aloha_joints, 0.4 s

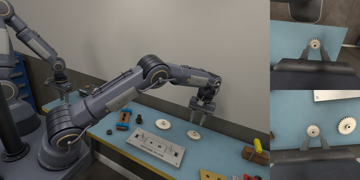R joints 30 46 -10 45 -9 77 -36, 520 -574 98, 0 0 -100, 0 100 0, 37. L joints -18 19 -6 132 -30 38 37, 319 164 56, 0 0 -100, 0 100 0, 38. Torso joints 523. Base. Camera -176 -568 561, 79 41 -46, 49 -87 7
[-0.307, 0.324, -0.100, 2.300, -0.526, 0.657, 0.654, 0.34, 0.527, 0.805, -0.179, 0.788, -0.150, 1.348, -0.620, 0.33, 0.523, 0.000, 0.000, 0.000]

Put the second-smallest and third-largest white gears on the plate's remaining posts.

[-0.307, 0.324, -0.100, 2.300, -0.527, 0.658, 0.655, 0.34, 0.559, 0.870, -0.179, 0.785, -0.148, 1.279, -0.631, 0.33, 0.523, 0.000, 0.000, 0.000]
